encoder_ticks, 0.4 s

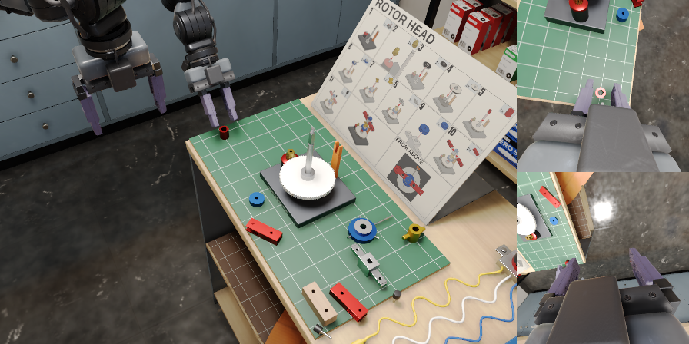R joints 8 -5 -40 91 8 -101 33, 391 29 1127, 0 0 -100, 0 -100 0, 94. L joints -35 -1 2 84 -2 -11 -2, 249 249 909, 62 0 -79, 0 -100 0, 35. Torso joints 785. Base. Camera 979 -54 1619, -58 31 -75, 48 88 0
2140,1992,1590,3088,2138,901,2420,94,1645,2031,2075,3009,2026,1923,2030,35,785,0,0,2048

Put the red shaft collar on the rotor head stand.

2140,1992,1590,3088,2138,901,2420,94,1682,2033,2074,2931,2027,1964,2029,35,785,0,0,2048
